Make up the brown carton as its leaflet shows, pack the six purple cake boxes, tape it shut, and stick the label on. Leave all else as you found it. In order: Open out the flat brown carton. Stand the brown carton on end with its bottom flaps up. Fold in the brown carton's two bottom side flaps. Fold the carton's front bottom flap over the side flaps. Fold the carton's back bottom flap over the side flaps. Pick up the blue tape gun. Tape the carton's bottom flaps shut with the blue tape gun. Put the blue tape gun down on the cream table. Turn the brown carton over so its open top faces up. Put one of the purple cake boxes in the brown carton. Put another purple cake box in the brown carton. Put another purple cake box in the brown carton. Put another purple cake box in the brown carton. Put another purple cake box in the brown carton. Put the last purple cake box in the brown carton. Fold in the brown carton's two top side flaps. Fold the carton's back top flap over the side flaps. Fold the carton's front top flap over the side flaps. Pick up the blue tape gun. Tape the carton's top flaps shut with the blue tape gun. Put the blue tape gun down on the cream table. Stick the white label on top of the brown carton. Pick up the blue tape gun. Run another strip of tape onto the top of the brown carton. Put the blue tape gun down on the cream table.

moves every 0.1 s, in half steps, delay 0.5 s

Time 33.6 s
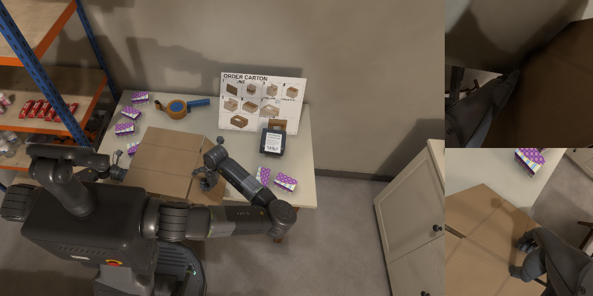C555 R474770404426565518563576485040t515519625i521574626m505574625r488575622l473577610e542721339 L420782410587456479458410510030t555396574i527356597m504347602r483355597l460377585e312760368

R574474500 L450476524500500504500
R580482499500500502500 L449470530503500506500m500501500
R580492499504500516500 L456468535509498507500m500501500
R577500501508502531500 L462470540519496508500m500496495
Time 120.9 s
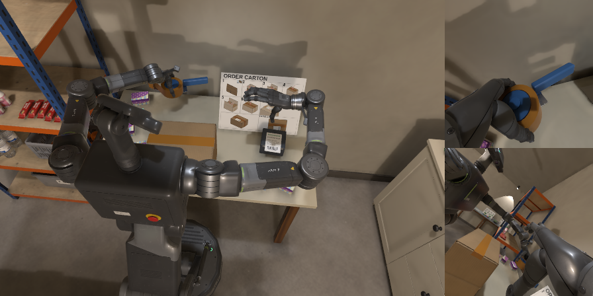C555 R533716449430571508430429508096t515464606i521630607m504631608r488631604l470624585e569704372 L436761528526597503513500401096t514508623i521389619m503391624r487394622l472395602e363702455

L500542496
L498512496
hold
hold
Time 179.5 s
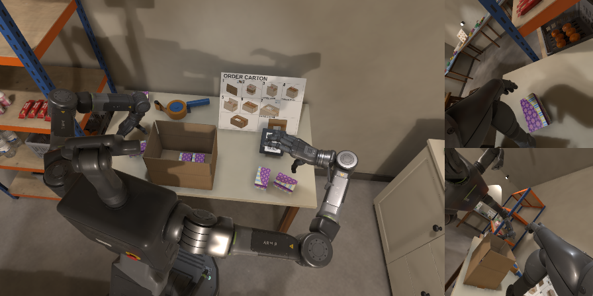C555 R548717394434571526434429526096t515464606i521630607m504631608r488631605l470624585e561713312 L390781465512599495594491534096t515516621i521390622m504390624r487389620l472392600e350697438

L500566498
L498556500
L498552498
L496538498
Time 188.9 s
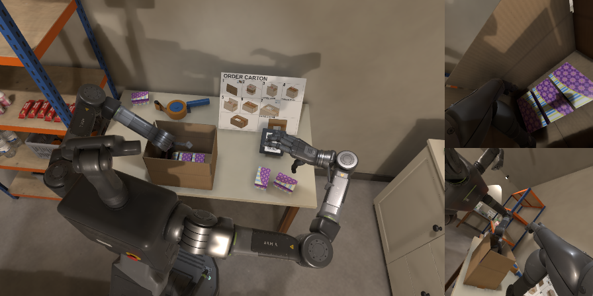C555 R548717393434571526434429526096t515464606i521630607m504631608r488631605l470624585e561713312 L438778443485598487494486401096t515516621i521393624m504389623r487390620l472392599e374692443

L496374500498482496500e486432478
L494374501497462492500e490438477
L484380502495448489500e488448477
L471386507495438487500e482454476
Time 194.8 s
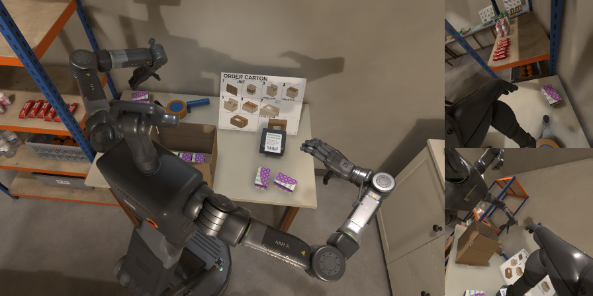C555 R576717386443571542443429542096t515464606i521630607m504631608r488631605l470624585e569713304 L401750528503596528597491521096t515516621i521393624m504389623r487390620l472392599e368682471

L449578559
L461578545
L478550526
hold
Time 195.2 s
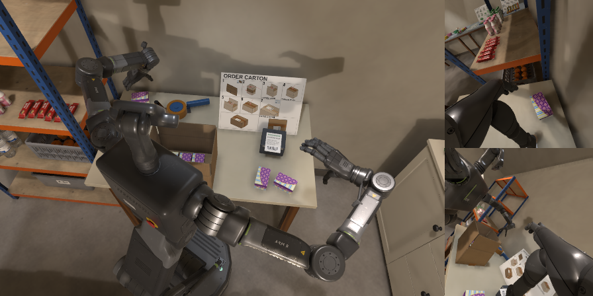C555 R576717386443571542443429542096t515464606i521630607m504631608r488631605l470624585e569712304 L389764542503596528597491521096t515516621i521393624m504389623r487390620l472392599e369689473

hold
hold
hold
hold
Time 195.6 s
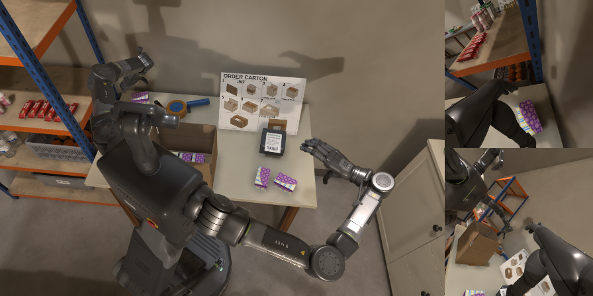C555 R576716386443571542443429542096t515464606i521630607m504631608r488631605l470624585e569713304 L379780553503596528597491521096t515516621i521393624m504389623r487390620l472392599e378701477

hold
L502498500
hold
hold
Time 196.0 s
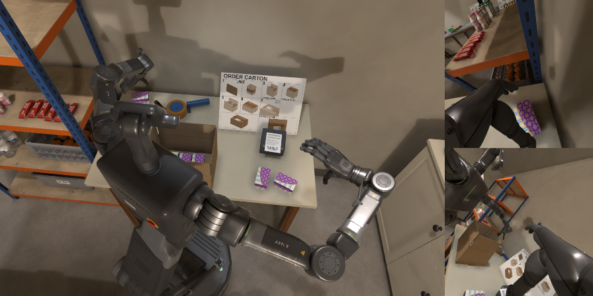C555 R576717386443571542443429542096t515464606i521630607m504631608r488631605l470624585e569713304 L379780554503596529597491521096t515516621i521393624m504389623r487390620l472392599e378701477

hold
Re498488500 L504532497500506500500t500501499m500499499r500498499l500499500e513510504
L506564497500510500500t500504497i501491495m500496497r500496497l500497498e523526502
L506570499500508500500t500504498m500496498l500497498
L502562500500504500500
L500550500
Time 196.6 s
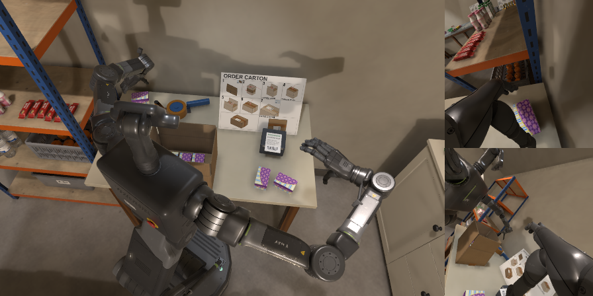C555 R576717386443571542443429542096t515464606i521630607m504631608r488631605l470624585e569713304 L379780554503596529597491521096t515516621i521393624m504389623r487390620l472392599e379701477

L498546498
L500530498i500496497
L500508498i500496497
hold
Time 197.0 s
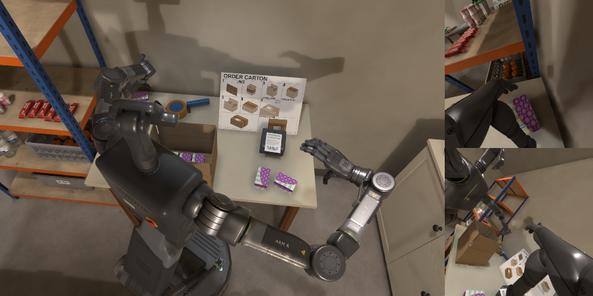C555 R576717386443571542443429542096t515464606i521630607m504631608r488631605l470624585e568712304 L380792554504596528598491516096t515520619i521389622m504386621r487386617l472389597e384708477

hold
hold
hold
hold
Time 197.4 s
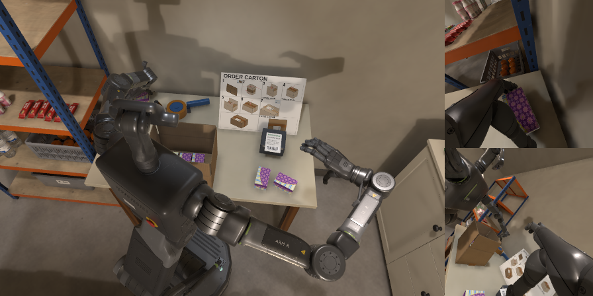C555 R576717386443571542443429542096t515464606i521630607m504631608r488631605l470624585e568712304 L380800554504596529598491516096t515520619i521388622m504385621r487386617l472389597e388713477

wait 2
Lt500493504i500511504m500506503r500505503l500506504
Lt500488505m500512504r500511504l500510507
Lt500486505i500506502m500513504r500512504l500510507
Lt500498501i500498499m500501500l500505503
L498498498t500489503i500503501m500497499
Lt500477504i500510502m500499499
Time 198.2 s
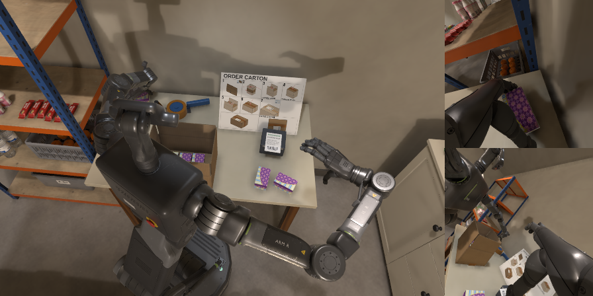C555 R576717386443571542443429542096t515464606i521630607m504631608r488631605l470624585e568712304 L380800554505596529598491516096t515519620i521391623m504387622r487387618l472390598e387713477

Lt500468505i500514503m500505501
Lt500472504i500515503m500505501
Lt500471503i499521501m500509501r500504500l501503502
Lt500476503i499519502m500506501r500507500l501505503
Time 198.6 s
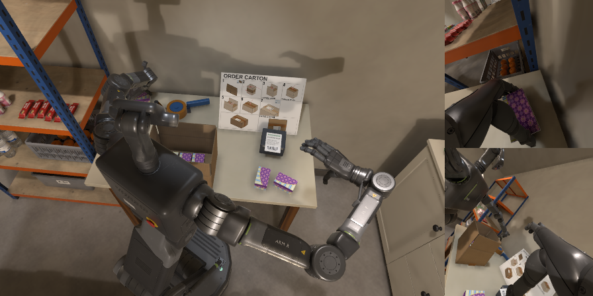C555 R576717386443571542443429542096t515464606i521630607m504631608r488631605l470624585e568712304 L380800553505596529598491516096t515515622i521399626m504395625r487398622l472399604e387713477

Lt500477503m500505501
L498500500t500481503i500512501m500503501r501503501
Lt500484503i500510501m500501501
Lt500487502i500508501m500499500
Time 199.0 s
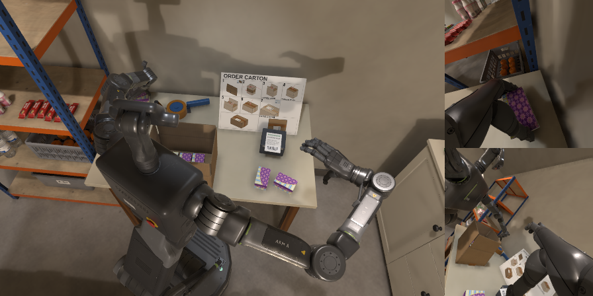C555 R576717386443571542443429542096t515464606i521630607m504631608r488631605l470624585e568712304 L381800553505596529598490516093t515507624i521399626m504399625r487399622l472399604e387713477

L500490498t500491502i499506501r500501500
L498474498t500492502r499500500
L498446500t500493502
L500420500t500493502i500506501
L505400493498510498500t500492502i500508501m500499500r501501500
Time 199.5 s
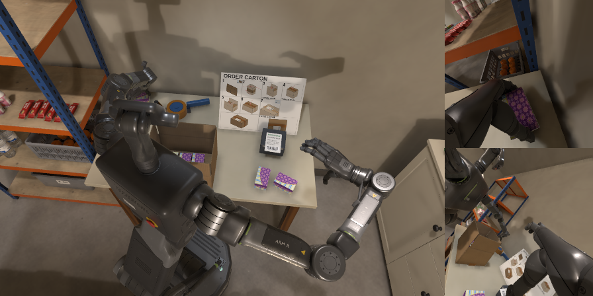C555 R576717386443571542443429542096t515464606i521630607m504631608r488631605l470624585e568712304 L380800554505596529598490516093t515509624i521402625m504400626r488401622l473405607e387713477

L513394482493524493500t500488502i500509501m500501500
L531404463490536489500t500483503i500512502m500502500
L552424443490540489500r500502500
L568444428492540489500t500488503i500509502
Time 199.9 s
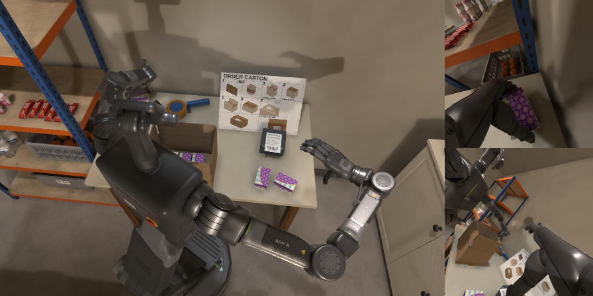C555 R576717386443571542443429542096t515464606i521630607m504631608r488631605l470624585e568712304 L380795554505596529598491515094t515510624i521401625m504399625r487400622l473405607e384709477

L575454423493540491500t500491502i499508501m500501500e451478469
L579458421493540491500t501492502i499507501m500500501
L580458420491538491500t501489502i499510501
L579460423491538491500i500510502
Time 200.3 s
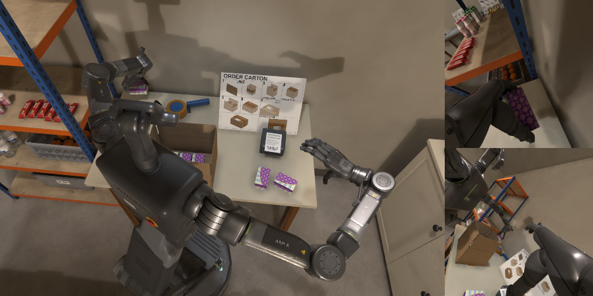C555 R576717386443571542443429542096t515464606i521630607m504631608r488631605l470624585e568712304 L384775550512596524599487501093t515508624i521401625m504399625r488400622l473405607e370696474

L579460423493540491500t500488503i500511502m500501500r500502501
L579460421495540493500i500510502
L579460421497538494500
L579462421499538494500t500484503i499513502m500502500e507488503
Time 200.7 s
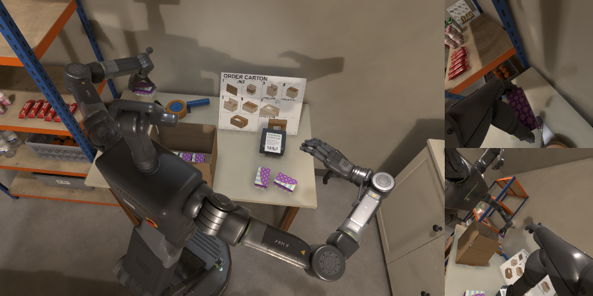C555 R576716386443571542443429542096t515464606i521630607m504631608r488631605l470624585e568712304 L399764534524596513594480473094t515509624i521401625m504399626r487400621l473405607e359691467

L580460420501540494500t501480504i499515502m500503500e513480506
L579460423501540494500
L579460423501540496500m500503500
L579460421501540496500t500482503
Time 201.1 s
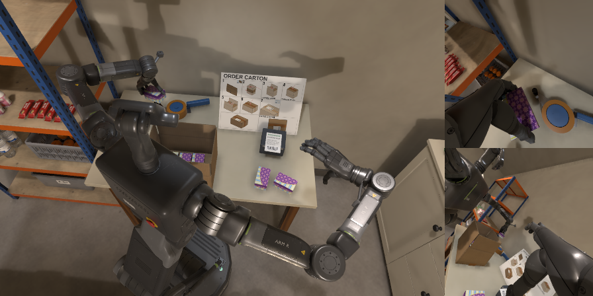C555 R576717386443571542443429542096t515464606i521630607m504631608r488631605l470624585e568712304 L416756517531595501582474449094t515510624i521402625m504399626r487400622l473405607e355690464

L577460423501538496500
L577460423503538495500
L579458421508538497500t500484503i500515502e558462523
L578460419510538498500t500485503i500512502m500502500e569456524
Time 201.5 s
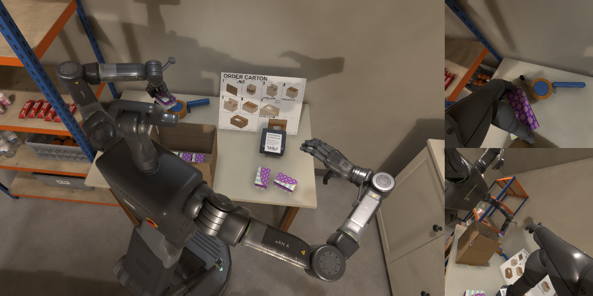C555 R576717386443571542443429542096t515464606i521630607m504631608r488631605l470624585e568712304 L433748500533594493564472428093t515509624i521401625m504400626r487400622l473405607e357687466

L579460421510538498500t500486503e576454520
L579460421510538498500m500501500e582458517
L577458421510538496500e584456509
L573460424510536496500t501484503i500513501m500502500e585456503
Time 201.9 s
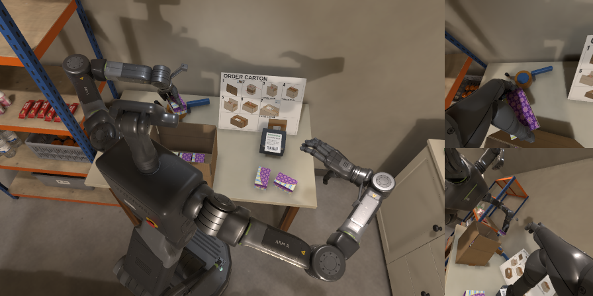C555 R576717386443571542443429542096t515464606i521630607m504631608r488631605l470624585e568712304 L449739483533593486540473413092t515508624i521402625m504400626r487400622l473405607e365682470

L571462426510536498500i500514501e587456498
L554470443508528499500t501483503e568468495
L526484472t501484503i499512502
Lt500486503i499510502r500501500
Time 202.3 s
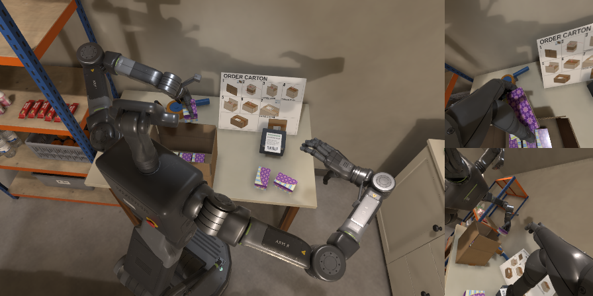C555 R576717386443571542443429542096t515464606i521630607m504631608r488631605l470624585e568712304 L468730464529595485511481402093t515509624i521402625m504400626r487400622l473405607e386670475

Lt500488502i499509501m500501500
Lt500489502m499500500
hold
Lt500491502i500507501
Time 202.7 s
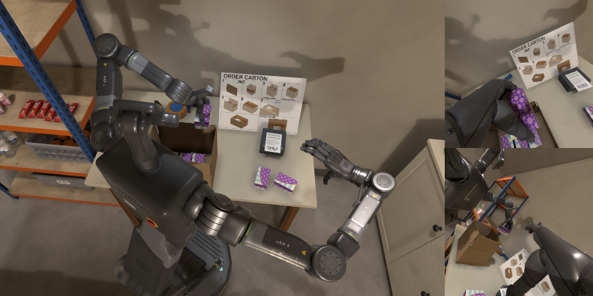C555 R576717386443571542443429542096t515464606i521630607m504631608r488631605l470624585e568712304 L481724451526595485490487401093t515509624i521402625m504400626r487400622l473405607e399664474

Lt500492502i500506501m501499500r500501500 B492502500
Lt500493502i500505501r501500500 B479506500
Lt500494502m500499500 B466510500
Lt500493502i500507502r500501500 B455513501
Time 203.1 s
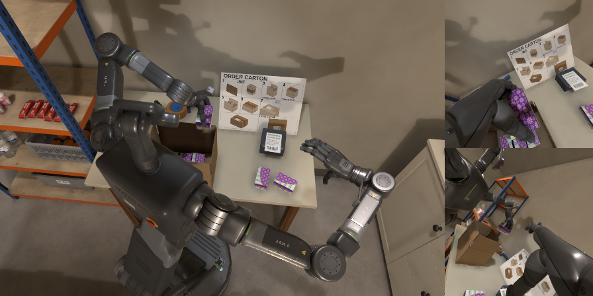C555 R576717386443571542443429542096t515464606i521630607m504631608r488631605l470624585e568712304 L481724451526595484489487401093t515509624i520402625m504400626r487400622l473405607e399664474

Lt501490502i500510502m500501500 B448515501
Lt501484503i500513502m500503500 B445516501
Lt501480503i500515502m500504500r500503501 B447515500
Lt501482503i500514502m500503500 B455513500
